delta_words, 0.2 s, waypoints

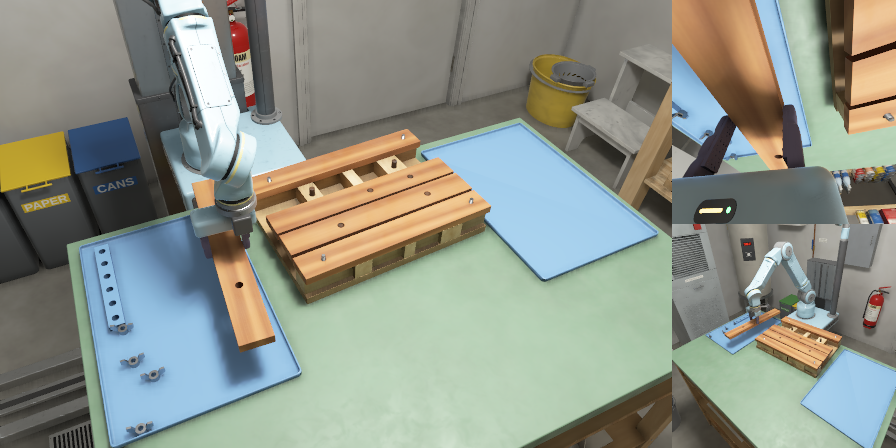R -167 709 690, 0 100 0, 94 0 35, 57. Base. Camera 821, 0 69 72, 100 0 0

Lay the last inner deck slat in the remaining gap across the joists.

R right 40 up 20 away 40 cw 16 close 9 B500500500
